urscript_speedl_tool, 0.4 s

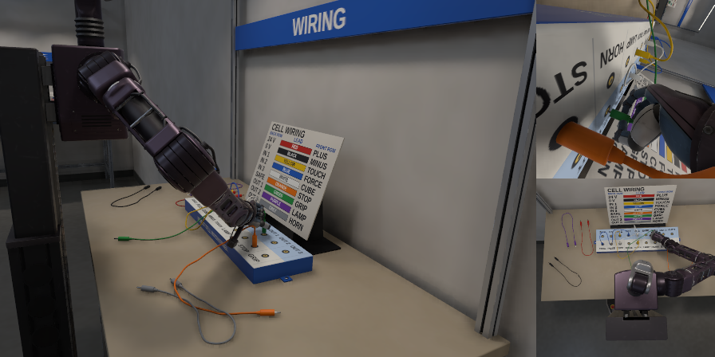R 9 407 1055, 78 47 41, -46 0 89, 2, tips 15 28 90, 20 49 91, 6 37 60, -8 34 54, -18 33 49. Base. Camera 481, 1 25 97, 100 -3 0

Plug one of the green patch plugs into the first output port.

speedl(in_tool([0.017, 0.000, 0.009, 0.00, 0.00, 0.00]), a=5)
rq_move(255)
set_thumb([0.003, 0.011, -0.004])
set_index([0.003, -0.011, -0.004])
set_middle([0.000, 0.000, -0.008])
set_ring([0.000, 0.000, -0.003])
set_little([0.002, 0.000, -0.005])
set_base([0.000, 0.000, 0.000])
